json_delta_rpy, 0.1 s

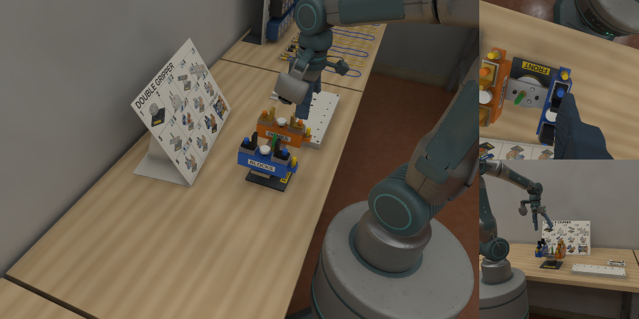R 332 -70 1148, 0 0 -100, -22 98 0, 90. Base. Camera 10 661 1695, 42 -61 -67, -81 -59 3

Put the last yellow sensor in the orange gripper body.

{"done": true}
